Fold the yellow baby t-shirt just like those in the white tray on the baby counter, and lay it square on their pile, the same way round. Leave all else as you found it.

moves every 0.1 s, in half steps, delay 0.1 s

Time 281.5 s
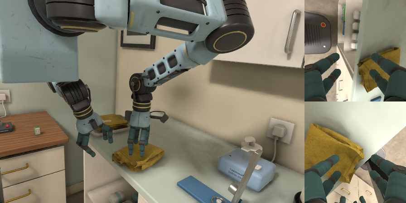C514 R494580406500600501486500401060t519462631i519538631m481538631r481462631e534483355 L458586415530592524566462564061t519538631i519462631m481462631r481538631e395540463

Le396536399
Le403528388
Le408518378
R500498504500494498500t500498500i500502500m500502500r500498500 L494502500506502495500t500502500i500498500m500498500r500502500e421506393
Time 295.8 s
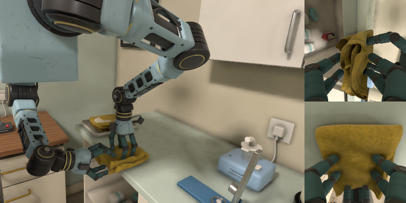C514 R478595422499600500562500421064t519460631i519540631m481540631r481460631e521495377 L466600412575531559525405519048t519532631i519468631m481468631r481532631e381548431

Lt500498499i500503500m500503500r500497499
Rt500499499 Lt500492499i500511498m500511498r500489498
Lt500501501i500500501m500500501r500500501
Lt500495500i500508499m500508499r500492499
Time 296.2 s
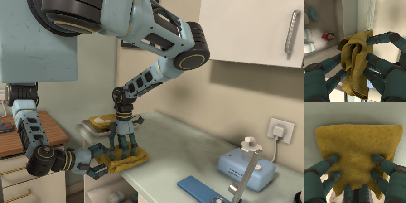C514 R478595422499600500562500421064t519460631i519540631m481540631r481460631e521495377 L466600412575531559525405519034t519526630i519476630m481476630r481524630e381548431

Ri500500501 Lt500500501i500498501m500498501r500502501
Lt500495499i500506499m500506499r500495499
Rt500500501 Lt500499500i500499501m500499501r500502501
Lt500498500i500503500m500503500r500497500
Lt500495499i500508498m500508498r500491498
Rt500501500 Lt500493498i500511497m500511497r500489497
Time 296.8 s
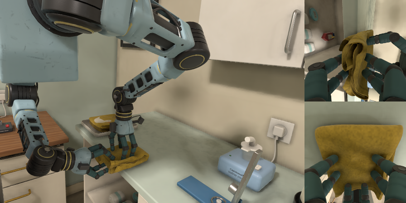C514 R478595422499600500562500421064t519460631i519540632m481540631r481460631e521495377 L466600412575531559525405519025t519522630i519481630m481481630r481519630e381548431

Ri500500499 Lt500490497i500515495m500515495r500485495
Lt500490497i500514495m500514495r500487495
Lt500489497i500515494m500515494r500485494
Li500510496m500512495r500487495
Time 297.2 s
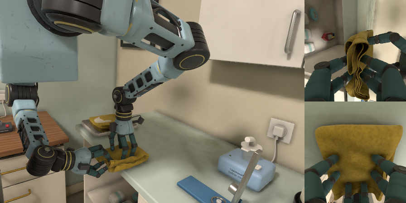C514 R478595422499600500562500421063t519460631i519540631m481540631r481460631e521495377 L466600412575531559525405519004t519513628i519493626m481491627r481510627e381548431

Lt500491497i500511495m500514494r500485494
Lt500490496i500513494m500515493r500484493
Rt500499500 Lm500516492r500483492
Lt500489496
Li500513494
hold
Li500514493m500517492
Ri500500501 Lr500482492
hold
hold
Lt500488495m500518491
Li500515493r500482491
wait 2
R502486500
R506474500500500498500i500500499
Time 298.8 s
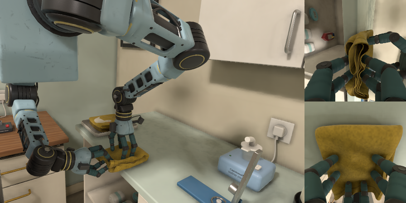C514 R478594422499600500562500421064t519460631i519540632m481540631r481460631e521495377 L466600412575531559525405519002t519512629i519494628m481491629r481509629e381548431

R510462501
R512458499
R516458499
R518462497
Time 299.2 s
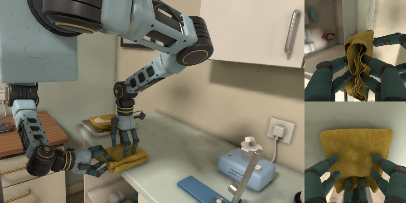C514 R480589422500600500562500421064t519460631i519540631m481540631r481460631e522492376 L466600412575531559525405519002t519512629i519494628m481491629r481509629e381548431

R514472499 Le517502515
Le534504529
L500500500e549504540
R506492497 Le549504538
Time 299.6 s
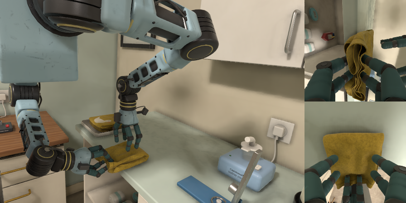C514 R482585422500600500562500421064t519460631i519540631m481540631r481460631e524489374 L466600412575531559525405519002t519512629i519494628m481491629r481509629e383548433

R516482495
R531470491 L500498500498500502500
R545462486 L500492500495500508500
R558458481e530458456 L500484500491500511500
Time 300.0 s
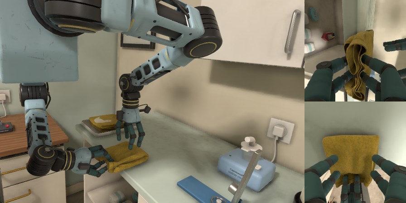C514 R485582422500600500562500421064t519460631i519540631m481540631r481460631e526487372 L466600412575532558525405520002t519512629i519494628m481491629r481509629e389549437

R568458476 L504474502489500515500
R575458472 L504466502487500515500
R579460470 L506460504487500517500
R579462468 L506454504487500515500
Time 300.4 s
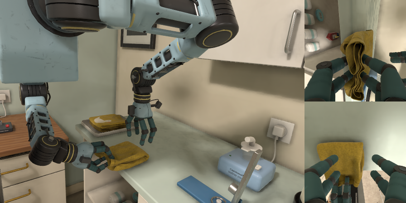C514 R496576418500600500562500421064t519460631i519540631m481540631r481460631e530481365 L467596412572541556533409525002t519512629i519494628m481491629r481509629e387548440

R577466466 L506452504487500515500
R573470468 L505450506489500515500
R567474469 L505450508489500515500
R558480473 L507452509487500517500
